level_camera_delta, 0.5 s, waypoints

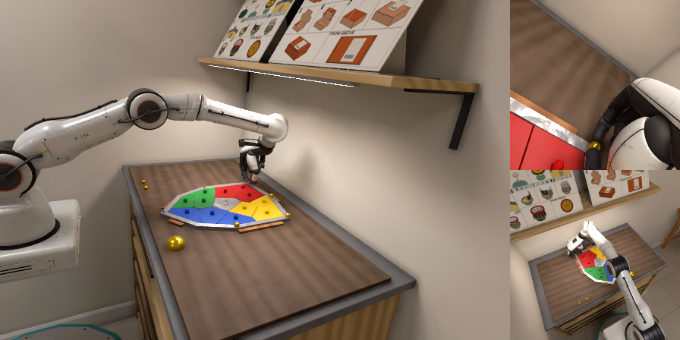R 9 452 1136, -1 100 4, -40 -4 91, 1, tips 24 50 155, 26 82 157, 9 62 99, -14 59 87, -31 56 80. Base. Camera 482, 3 33 94, 100 -9 0

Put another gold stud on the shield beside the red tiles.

R500505500500500500499t500502499i501499499m500500500r500500500l501499501 B500500500
